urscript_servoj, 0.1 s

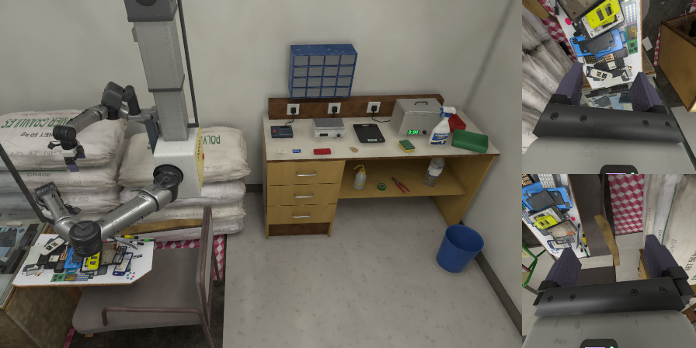R joints 101 21 -86 93 101 -97 73, 518 -41 1067, 0 0 -100, 0 -100 0, 94. L joints 102 56 -97 109 98 -91 24, 489 290 1004, -1 0 -100, 48 88 0, 70. Torso joints 265. Base. Camera -300 1356 2156, -5 -75 -66, -100 6 0
servoj([1.7603, 0.3671, -1.4985, 1.6218, 1.7552, -1.7014, 1.2731]) # right
rq_move(0) # right
servoj([1.7870, 0.9839, -1.6962, 1.9077, 1.7077, -1.5908, 0.4206]) # left
rq_move(65) # left
set_torso([0.265])
set_base([0.000, 0.000, 0.0000])

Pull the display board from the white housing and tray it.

servoj([1.7636, 0.3670, -1.4963, 1.6198, 1.7585, -1.7044, 1.2721]) # right
servoj([1.7404, 0.9022, -1.7378, 1.8030, 1.6637, -1.5165, 0.1485]) # left
set_torso([0.262])
